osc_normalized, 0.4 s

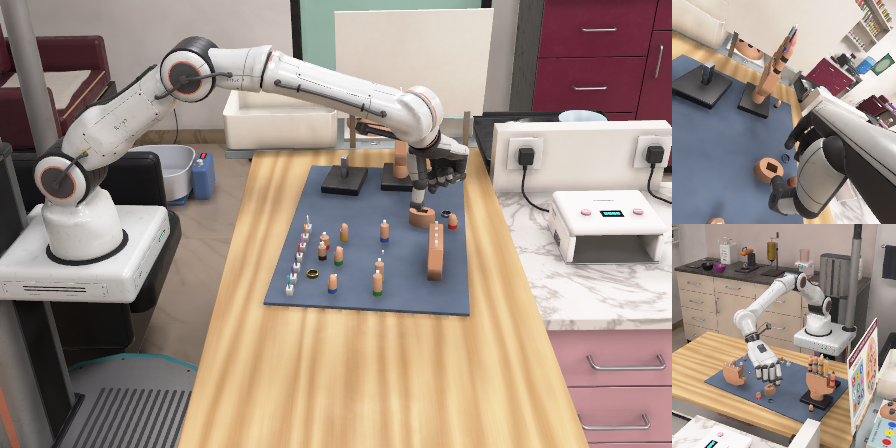R 784 102 68, 1 5 -100, 39 92 5, 34, tips 22 28 162, 22 105 164, 9 61 106, -14 57 93, -31 55 84. Base. Camera 714 -1308 823, -8 86 -50, 100 8 -2

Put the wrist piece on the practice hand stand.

[-0.021, -0.018, -0.133, -0.001, 0.001, 0.079, 0.51, 0.000, 0.000, 0.000, 0.000, 0.000, 0.000, 0.000, 0.000, 0.000, 0.000, 0.000, 0.000, 0.000, 0.000, 0.000, 0.000, 0.000, 0.000]
